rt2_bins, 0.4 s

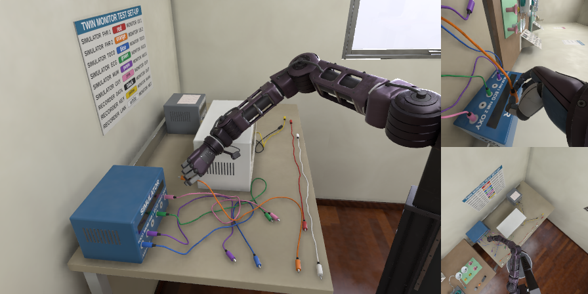R 240 -665 152, 38 -63 -67, 88 48 5, 3, tips 15 28 90, 17 48 92, 6 38 53, -9 36 46, -19 36 42. Base. Camera 735 -130 666, -68 -54 -49, -61 79 -4

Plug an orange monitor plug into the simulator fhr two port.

0 119 127 125 134 129 114 255 128 128 128 128 128 128 128 128 128 128 128 128 128 128 128 128 128 128
